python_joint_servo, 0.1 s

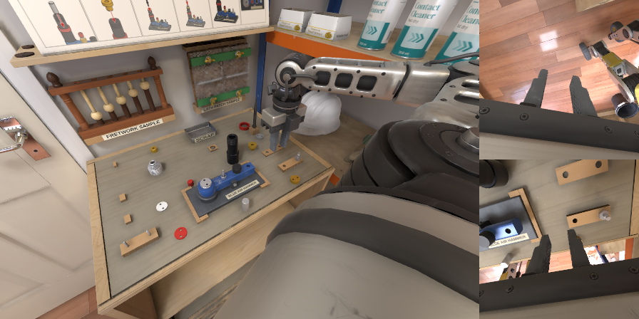R joints 95 102 -99 117 -92 87 33, 291 -462 117, 0 1 -100, -31 -95 0, 27. L joints 123 80 -103 128 107 -101 4, 310 310 239, 0 0 -100, -71 -70 0, 35. Torso joints 476. Base. Head -49 44. Camera 94 -62 472, 47 -54 -69, -75 -66 0
right.servo_j([1.662, 1.779, -1.729, 2.036, -1.612, 1.519, 0.577])
right.gripper.move(0.027)
left.servo_j([2.140, 1.392, -1.792, 2.240, 1.860, -1.769, 0.077])
left.gripper.move(0.035)
torso.move(0.476)
base.move(0.000, 0.000, 0.000)
head.move(-0.854, 0.768)

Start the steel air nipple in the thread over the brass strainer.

right.servo_j([1.628, 1.834, -1.718, 1.983, -1.620, 1.494, 0.094])
left.servo_j([2.140, 1.392, -1.793, 2.241, 1.860, -1.769, 0.076])
